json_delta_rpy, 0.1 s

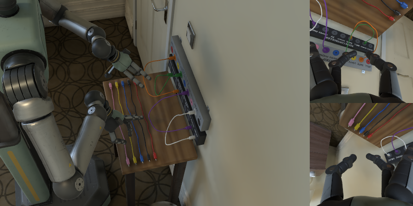R 369 -193 182, 45 -33 -83, 69 71 9, 23, tips 0 -21 145, 23 103 129, 0 19 146, -23 103 129. L 472 94 262, 61 7 -79, -29 95 -14, 22, tips 0 21 145, 23 -103 129, 0 -19 146, -23 -102 129. Base. Camera 241 -971 1551, 17 55 -82, 97 -24 4

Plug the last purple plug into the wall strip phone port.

{"right": {"position": {"x": 3.2, "y": 2.2, "z": -21.7}, "rotation": {"roll": -0.4, "pitch": 0.9, "yaw": -3.2}}, "left": {"position": {"x": -16.9, "y": 16.2, "z": -3.4}, "rotation": {"roll": 0.2, "pitch": 0.6, "yaw": 2.9}}}
